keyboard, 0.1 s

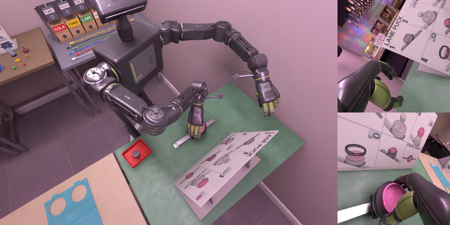R 109 801 427, 1 100 0, -13 0 -99, 96, tips 17 -9 124, 21 103 125, 4 104 125, -13 100 122, -27 98 106. L 409 673 439, 30 92 -26, -2 28 96, 50, tips 15 -14 124, 24 -78 125, 6 -79 126, -10 -40 66, -21 -39 59. Base. Camera 870, -5 83 55, 100 6 0

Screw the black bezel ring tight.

R> x14 thumb 0 -18 -1 index 1 10 -1 middle 0 6 0 ring 0 2 0
